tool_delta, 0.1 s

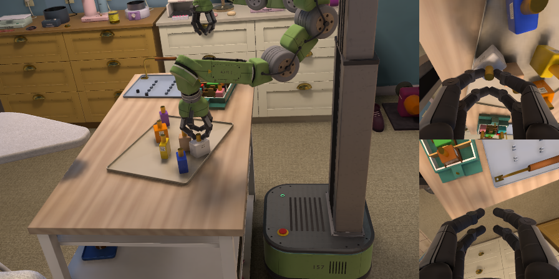R -76 562 1989, 0 100 0, -88 1 47, 14, tips 18 -15 146, 18 15 147, -18 15 146, -18 -15 146. L -101 692 1270, 4 97 26, -99 0 14, 11, tips 18 13 146, 18 -14 146, -18 -5 143, -18 6 143. Base. Camera 768, -5 49 87, 100 9 0

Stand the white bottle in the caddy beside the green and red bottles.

R500500500500500500501t500500500i500500500m500500500r500500500 L494500481500500500489t500485493i500522490m500514493r500487493 B500500500
